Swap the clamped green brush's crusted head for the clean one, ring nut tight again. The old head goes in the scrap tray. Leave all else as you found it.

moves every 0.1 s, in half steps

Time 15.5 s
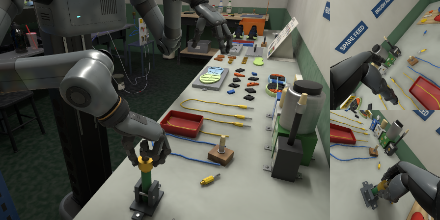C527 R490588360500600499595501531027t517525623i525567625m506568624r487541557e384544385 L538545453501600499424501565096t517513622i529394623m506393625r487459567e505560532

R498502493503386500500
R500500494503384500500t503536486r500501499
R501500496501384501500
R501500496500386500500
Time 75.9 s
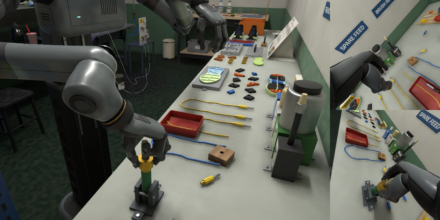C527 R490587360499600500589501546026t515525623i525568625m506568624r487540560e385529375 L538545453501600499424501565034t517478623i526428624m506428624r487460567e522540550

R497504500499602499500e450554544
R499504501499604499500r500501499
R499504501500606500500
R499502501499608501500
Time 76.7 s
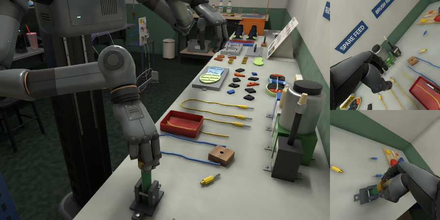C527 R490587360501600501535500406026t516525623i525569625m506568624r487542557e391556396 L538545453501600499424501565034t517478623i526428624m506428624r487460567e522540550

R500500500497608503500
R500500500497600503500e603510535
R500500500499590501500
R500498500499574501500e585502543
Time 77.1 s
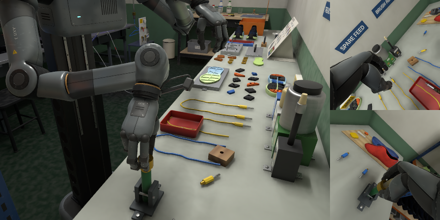C527 R490588360501600500463500407026t516525623i525568625m506567624r487542557e412559404 L538545453501600499424501565034t517478623i526428624m506428624r487460567e522540550

R499498501499542501500
hold
R499498501500502500500
hold
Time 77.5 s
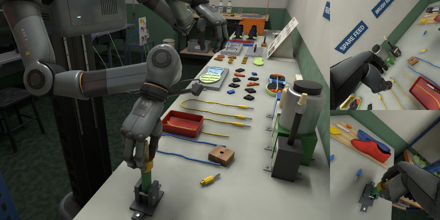C527 R490588360500600500446500416026t516525623i525569625m506567624r487542557e419559408 L538546452501600499424501565034t517478623i526428624m506428624r487460567e522540550

Rt504524493i499486497m500489496r500501500
Rt501506499i500497499m500497499r500501500 L500500503
R501498501500498500500t500499500i500501500m500501500r500499500
R501500501500492500500t500499500i500501500m500501500r500499500
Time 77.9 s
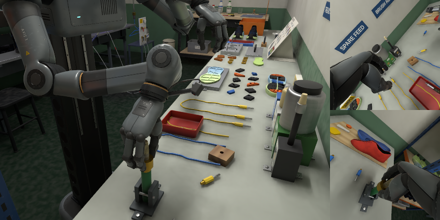C527 R490588360500600500446500416029t516524624i526570625m506569625r486542557e419559408 L538546453501600499424501565034t517478623i526428624m506428624r487460567e522540550

R500500500501478501500t500498500i500501500m500502500
R500500500503452503500t500498500i500502500m500502500
R500500500506426502500t500493499i501506499m500506499r500500502
R497502500509406502500m500508499r500499505
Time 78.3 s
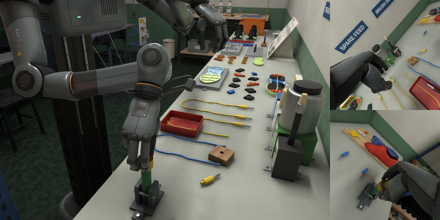C527 R490588360498600502478501403035t516521624i526573625m506572625r487541557e410560405 L538546453501600499424501565034t517478623i526428624m506428624r487460567e521540550

R496502499510394501500t500495500i500504500r500499505 L499500499
R497502500513388498500t500499500i500501500m500502500r500499506e407478457
R499500499515388498500r500500505
R500500497514390496500r500500504
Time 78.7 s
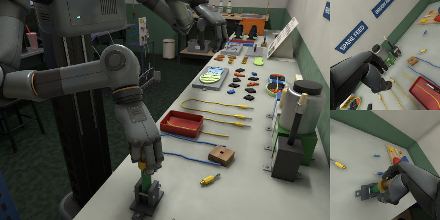C527 R489588360494600507556509418044t516517623i526577625m506578624r487540564e392556397 L538546453501600499424501565034t517478623i526428624m506428624r487460567e522540550

R500500497512390492500m500499500
R500498497514390491500
R500496497512390489500r500500501
R500498497511390488500
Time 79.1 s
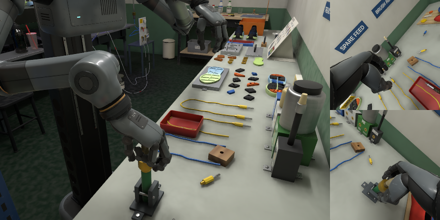C527 R489588360492599509599509487043t516517623i526577624m506577624r487540566e385545386 L538546453501600499424501565034t517478623i526428624m506428624r487460567e522540550

R501498496509390487500
R503496497508388488500
R503496500506388487500
R503496500505388488500
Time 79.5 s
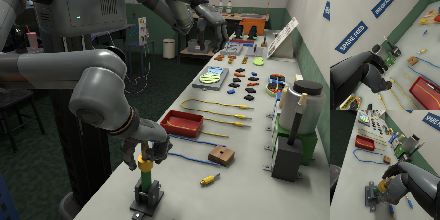C527 R489588360494600506576500565043t516517623i526577624m506577624r487540567e398538379 L538546453501600499424501565034t517478623i526428624m506428624r487460567e522540550

R501496501501388490500
R501496501498388490500
R500496503497388492500
R501496501497386495500e588448503
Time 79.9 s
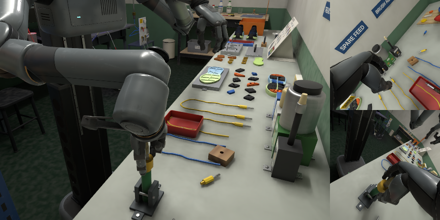C527 R490588360499600502502498600043t516517623i526577624m506577624r487540567e418531377 L538546453501600499424501565034t517478623i526428624m506428624r487460567e522540550

R500496500497400497500e571440496
R500494497497444500500
hold
hold
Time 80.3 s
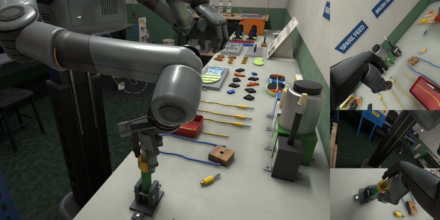C527 R490588360500600500457500590043t516517623i526577624m506577624r487540567e428523377 L538546453501600499424501565034t517478623i526428624m506428624r487460567e522540550

R499500499500500500500
hold
hold
hold
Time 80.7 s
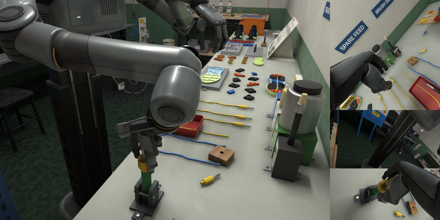C527 R490588360500600500457500590043t516517623i526577624m506577624r487540567e428523377 L538546453501600499424501565034t517478623i526428624m506428624r487460567e522540550

hold
hold
R499500501e502514507
Re504526514
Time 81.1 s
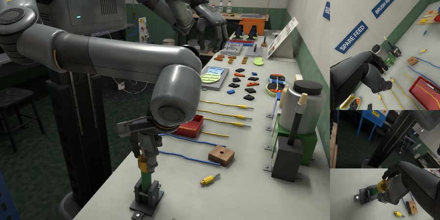C527 R490588360500600500457500590043t516517623i526577624m506577624r487540567e428524378 L538546453501600499424501565034t517478623i526428624m506428624r487460567e522540550

Re504526514
hold
hold
hold
Rt500505500i500495500m500496500
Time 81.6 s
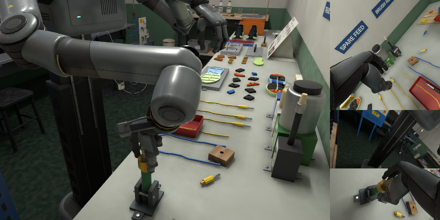C527 R490588360500600500457500590043t516517623i526577624m506577624r487540567e428527380 L538546453501600499424501565034t517478623i526428624m506428624r487460567e522540550

Rt500510500i499490500m500490500
Rt500511500i499489500m500489500e500492494
R500500500500504500500t500510500i499490500m500489500
R500500500500514500500t501504499i500497499m500500499e489488488
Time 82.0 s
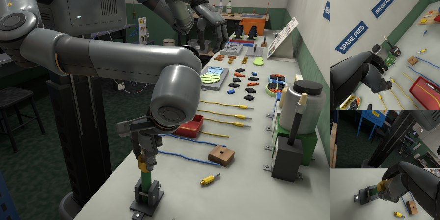C527 R490588360500600500458500591029t516524624i526570625m506569625r487540567e428526379 L538546453501600499424501565034t517478623i526428624m506428624r487460567e522540550

R500500500500530500500t502517495i499491497m500494497r500500497
R500502497500562500500t504531489i499485495m500488494e449502482
R500502500500592500500t505533488i499483495m500486494r500500497
R499502501499606499500t505534487i498480494m500483494r500500497
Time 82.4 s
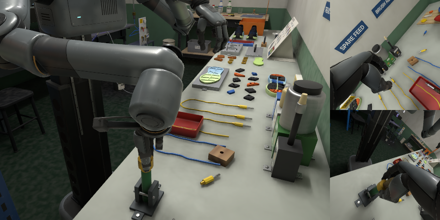C527 R490588360499600499500501600027t516525623i526570625m506568624r487540564e417527375 L538546453501600499424501565034t517478623i526428624m506428624r487460567e522540550

R497502503500608497500m500484494r500500497 L497498500
R499502501501608499500r500500497e389534508
R499502501500608500500r500500497
R497504500499606499500
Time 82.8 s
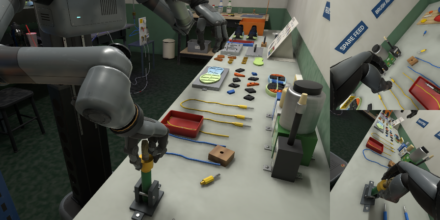C527 R490588360499600500573501569027t515525623i526569625m506568624r487540560e394533376 L538545453501600499424501565034t517478623i526428624m506428624r487460567e522540550

R497504500499606499500r500501497
R497504500499606499500
R499504501499604499500e453538541
R497504503500602500500r500501499
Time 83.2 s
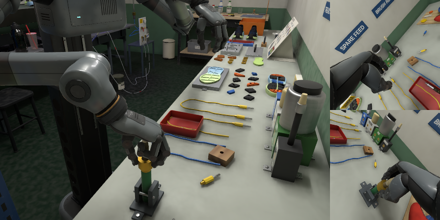C527 R490588360500600500600500497026t515525623i526569625m506568624r487541558e379538382 L538545453501600499424501565034t517478623i526428624m506428624r487460567e522540550

R500504503499606501500
R500504503496608502500
R500504503496608502500
R500504503499608501500
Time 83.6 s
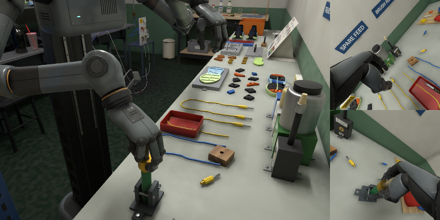C527 R490588360500600500567500426026t515526623i526569625m506568624r487542557e384552394 L538545453501600499424501565034t517478623i526428624m506428624r487460567e522540550

R500502500499608501500
R500502500497608503500
R500502500497608503500
R500500500497608503500e611506534
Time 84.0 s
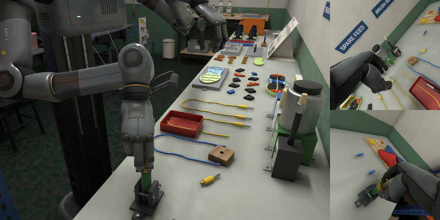C527 R489588360501600500503500400026t516525623i526569625m506568624r487542557e404560404 L538545453501600499424501565034t517478623i526428624m506428624r487460567e522540550

R500500500499604501500
R500500500500568503500
R499500501500526503500
R499500501
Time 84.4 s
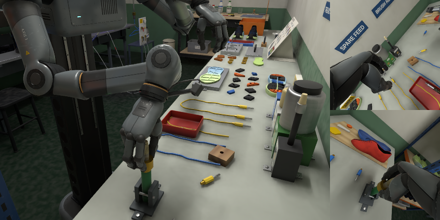C527 R490588360501600500446501416026t515525623i526569625m506568624r487542557e419559408 L538546453501600499424501565034t517478623i526428624m506428624r487460567e522540550

hold
Rt505528491i499484496m500487496r500501500
Rt502511498i499494499m500495499
R500500500t500499500i500501500m500501500r500499500
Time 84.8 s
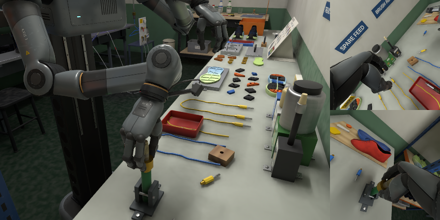C527 R490588360500600500446500416027t516525623i526569625m506568624r486543557e419559408 L538545453501600499424501565034t517478623i526428624m506428624r487460567e522540550

R500500500500494500500r500499500
R500500500500484500500t500499500i500502500m500502500
R500500500501460501500t500498500i500502500m500502500
R500500500504434501500t500495500i500505500m500505500r500500501
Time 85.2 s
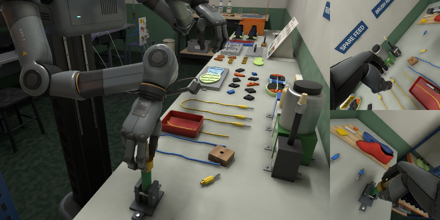C527 R490588360500600500459500409032t516523623i526572625m506571625r487542557e415560407 L538546453501600499424501565034t517478623i526428624m506428624r487460567e522540550

R497502500509410502500t500492500i501505500m500508500r500499505e416498465
R497502500511396502500t501495500r500498506
R497502500513390501500m500502500r500498506
R499500499513388498500r500500505e414470456
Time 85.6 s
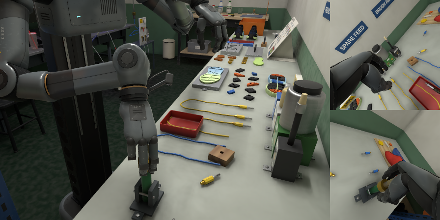C527 R489588360495600506531507405044t517517623i526577625m506578625r487540563e397558400 L538545453501600499424501565034t517478623i526428624m506428624r487460567e522540550

R501500499512388495500
R500498497514390494500
R500498497512390492500r500500501
R500496497512390489500t500501500
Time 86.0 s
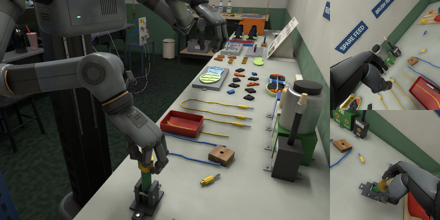C527 R489589360492599508591511461044t517516623i526577625m506577625r487541566e385548389 L538545453501600499424501565034t517478623i526428624m506428624r487460567e522540550

R500498497512390489500
R501496496511390488500e540462461
R503496497509390487500
R504496501506388487500
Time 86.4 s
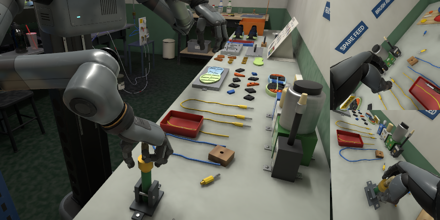C527 R489589360493599508591503542043t517517623i526577625m506577625r487540566e392540380 L538545453501600499424501565034t517478623i526428624m506428624r487460567e522540550

R503496500503388487500
R501496501502388489500
R501496501501388490500
R501496501497386492500
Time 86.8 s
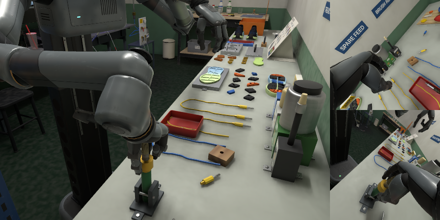C527 R490588359498600504529497596043t517517623i526577625m506577625r487540566e412533377 L538545453501600499424501565034t517478623i526428624m506428624r487460567e522540550

R503496503495386493500e594454503
R501496501496392496500e578440497
R499496499497430500500e549452496
R497496497499474501500
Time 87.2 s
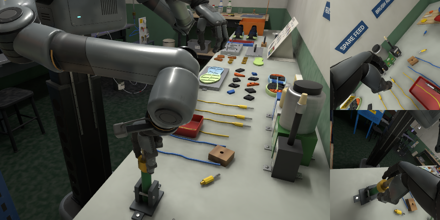C527 R490588360500600500459500591043t517517623i526577625m506577625r487540566e427523377 L538546453501600499424501565034t517478623i526428624m506428624r487460567e522540550

hold
hold
hold
Re502510504
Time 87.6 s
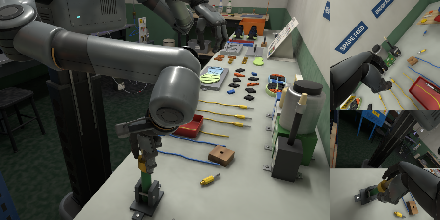C527 R490588360500600500457500590043t517517623i526577625m506577625r487540566e427522377 L538545452501600499424501565034t517478623i526428624m506428624r487460567e522540550

Re502520510
R501500501e504526514
Re506522514
hold
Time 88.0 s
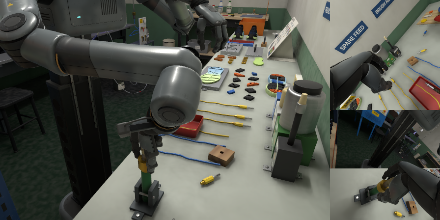C527 R490588360500600500457500590043t517517623i526577625m506577625r487540566e428527379 L538545453501600499424501565034t517478623i526428624m506428624r487460567e522540550

hold
R501500501
L501500501
R499500501 L500500500
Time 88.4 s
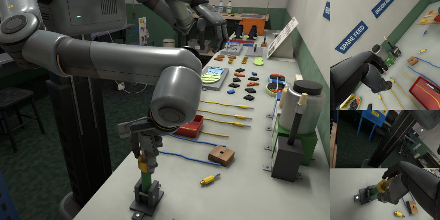C527 R490588360500600500457500590043t517517623i526577625m506577625r487540566e428527380 L538545453501600499424501565034t517478623i526428624m506428624r487460567e522540550

Rt500503500i500496500m500497500
R499500499t500509500i499490500m500491500
Rt500511500i499487500m500488500e501492496
Rt500511500i499493500m500489500
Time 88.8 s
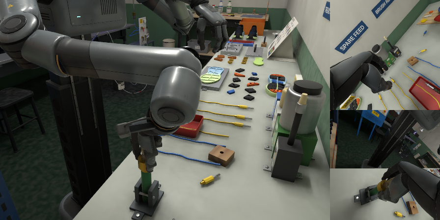C527 R490588360500600500457500590030t517523624i526570625m506570625r487540566e428527379 L538545453501600499424501565034t517478623i526428624m506428624r487460567e522540550

R500498500500504500500t500499500i500497499m500499500e497490492
R501500499500516500500t502513497i499490497m500494497r500500499e489488488
R500500497500532500500t503527491i499484495m500488494r500500497
R499500499500564500500t504536486i498480493m500483492e447506482
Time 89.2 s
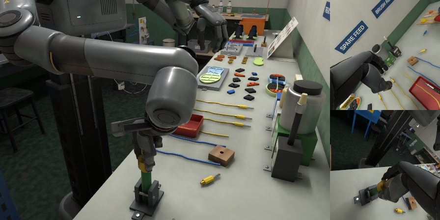C527 R490588360500600500468500595028t516524624i526569625m506568625r487540565e425525377 L538546453501600499424501565034t517478623i526428624m506428624r487460567e522540550

R499502499499594499500t504534487r500500497
R499502501499606499500t505535486i498478493m500482493r500500497
R497500500501608499500
R497502500501610499500r500500497
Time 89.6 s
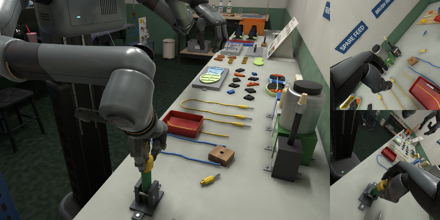C527 R490588360500600500541501591027t515525623i525568625m506568624r487540561e405530374 L538545452501600499424501565034t517478623i526428624m506428624r487460567e522540550

R497502500499610499500
R497502500499608499500r500501497
R496504499500608500500e415520526
R497504500500606500500
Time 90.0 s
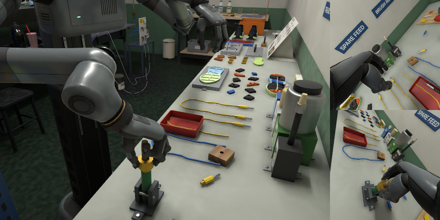C527 R490588360499600500590501543027t515525623i525569625m506568625r487541559e384534378 L538545453501600499424501565034t517478623i526428624m506428624r487460567e522540550

R497504500499604499500r500501498 L500500500
R497504503497604500500e477560549
R497504503497606500500
R499504501497608500500
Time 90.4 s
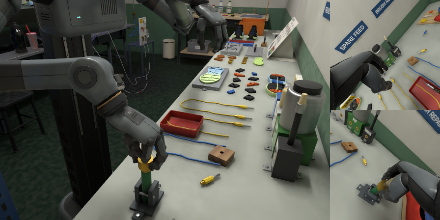C527 R490588360500600500590500457027t515525623i525569625m506568625r487542556e379545387 L538546453501600499424501565034t517478623i526428624m506428624r487460567e522540550

R499502501499608501500
R499502501499608501500
R500502500497610503500
R500502500497610503500e600530541
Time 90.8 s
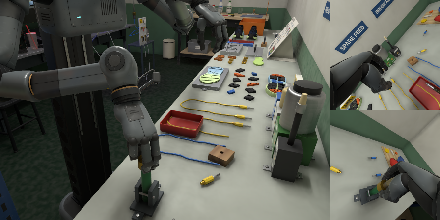C527 R490588359501600501531500405027t516525623i525568625m506568625r486542556e393558399 L538545453501600499424501565034t517478623i526428624m506428624r487460567e522540550

R500500500499608501500
R500500500499608501500t507535486r500501500e607504530
R501500501499602501500 L500500500
R501498501499564501500e573496530
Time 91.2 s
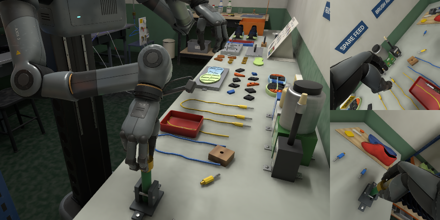C527 R490588359501600500455501411027t516525623i525568625m506567625r486543556e415559406 L538545453501600499424501565034t517478623i526428624m506428624r487460567e522540550

R501498501500524503500
hold
hold
Rt504527491i499484495m500487495
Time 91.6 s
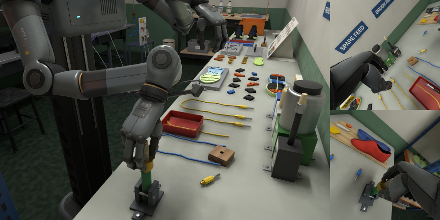C527 R489588360500600500446500416027t517525623i525568625m506567625r486543556e419559408 L538545453501600499424501565034t517478623i526428624m506428624r487460567e522540550

R501500501500498500500t501510498i500494499m500496499
R501500501500492500500t500499500i500501500m500501500
R501500501500482500500t500499500i500501500m500501500
R500500500501458501500t500498500i500501500m500501500
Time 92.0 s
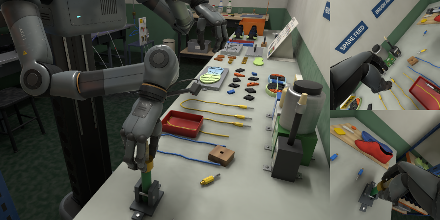C527 R490588360500600500451500413031t517523624i526571625m506569625r486543556e417559407 L538545453501600499424501565034t517478623i526428624m506428624r487460567e522540550

R500500500506432502500t500498500i500501500m500502500
R497502500509410502500t500495500i500505500m500505500r500499502e416498465
R496502499511396502500t500494500i501506499m500508499r500499505
R496502499513390501500m500506499r500499505
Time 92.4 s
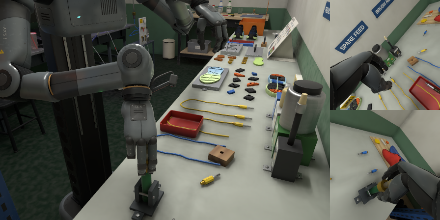C527 R490589360496600504513505401039t517519624i526575625m506575625r487542558e401559401 L538546453501600499424501565034t517478623i526428624m506428624r487460567e522540550

R499500499513388498500t500498500m500502499r500499505e415468457
R499500499512388495500r500499505
R499498499514390494500m500499500r500499504
R499498499514390491500r500499503
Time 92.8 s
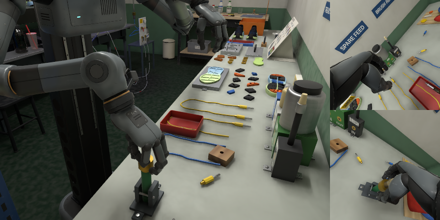C527 R489589360492599508588511454044t517517624i526577624m506577624r487541565e386551391 L538545453501600499424501565034t517478623i526428624m506428624r487460567e522540550

R500498494512390489500
R500498494511390488500r500500501
R501496496511390488500r500500501e544464462
R503496497508390488500
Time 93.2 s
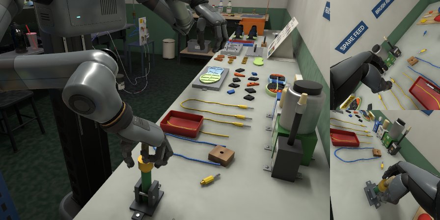C527 R489589360493599508594504534044t517517624i526577624m506577624r487540567e388540381 L538545453501600499424501565034t517478623i526428624m506428624r487460567e522540550

R503498500506390487500
R501498501505388488500
R501496501501386490500 L500500500
R501496501498388490500
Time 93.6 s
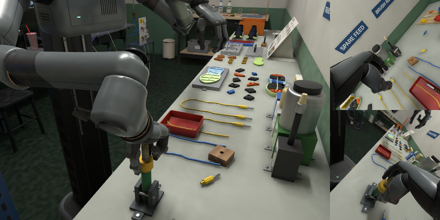C527 R490589359497600504537498593044t517517624i526577624m506577624r487540567e407534377 L538545453501600499424501565034t517478623i526428624m506428624r487460567e522540550

R501496501497388492500
R501496501497386495500e595454504
R500496500497394497500e578444500
R499496499497434500500
